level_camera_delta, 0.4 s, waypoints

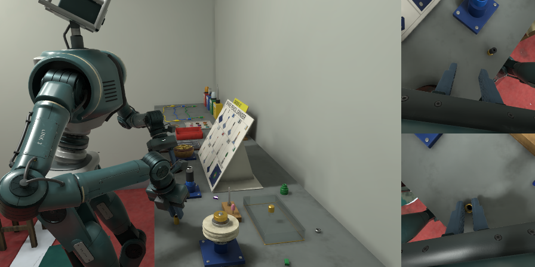R -86 487 827, 19 90 39, 90 0 -43, 15. L -138 467 1142, 28 86 -42, -83 0 -56, 41. Base. Camera 1320, -1 28 96, 100 3 0

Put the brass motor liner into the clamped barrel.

R519400618500500501485 B500500500
